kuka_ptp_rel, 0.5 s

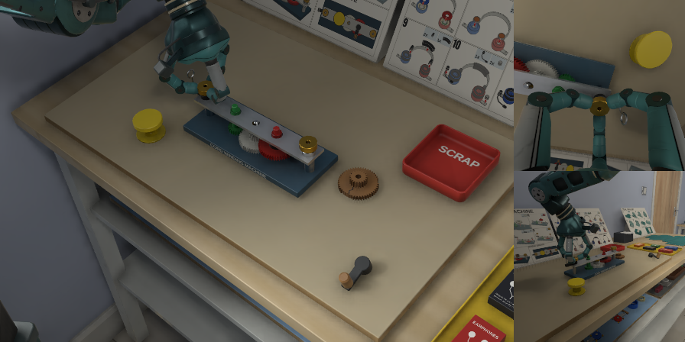R joints 14 36 43 -32 -102 -53, 491 -167 75, 1 -1 -100, 78 63 0, 21, tips 0 -19 135, 17 10 135, -15 9 134. Torso joints 813. Base. Camera -441 -454 894, 67 16 -72, 13 -99 -9

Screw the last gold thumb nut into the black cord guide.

PTP_REL {A1 -0.32, A2 -1.13, A3 2.17, A4 -1.59, A5 0.71, A6 -3.69}
GRIP(25.0)
SET_thumb({thumb_x 0.0, thumb_y -9.0, thumb_z 3.3})
SET_index({index_x 10.7, index_y 6.1, index_z 6.3})
SET_middle({middle_x -10.7, middle_y 6.3, middle_z 6.2})
